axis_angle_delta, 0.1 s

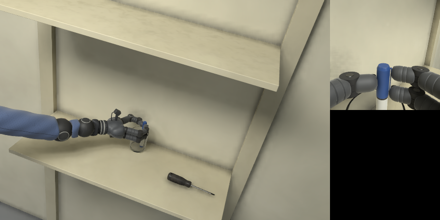R 674 -1006 124, -9 -99 -10, -100 9 -1, 15, tips 0 -21 158, 15 17 160, -15 17 160. Camera -308 -455 940, 71 -46 -53, -44 -88 17

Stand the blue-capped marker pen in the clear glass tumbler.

position: 0.0 0.0 0.0; gripper: 1.7; thumb: 0.0 -0.2 0.0; index: 0.0 0.2 0.0; middle: 0.0 0.2 0.0
